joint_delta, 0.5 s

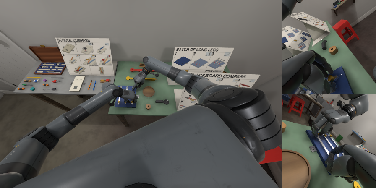R joints 29 39 -35 74 95 -73 -86, 524 -186 21, -2 15 -99, -14 98 15, 0, tips 35 77 94, 30 110 121, 6 40 65, -13 38 59. L joints 38 29 -67 96 75 -54 -49, 407 -78 34, -2 -7 -100, 29 95 -7, 21, tips 17 -28 123, 25 -66 124, 6 -66 124, -13 -40 66. Torso joints 740. Base. Head -24 61. Camera 109 -26 696, 44 -19 -88, -40 -92 0

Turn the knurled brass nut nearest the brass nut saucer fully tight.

R500500498500497502501500t500500500i500498500m500499500r500500500 L495502499504492506510499t500500500i500500500m500501500r500500500 B500500500
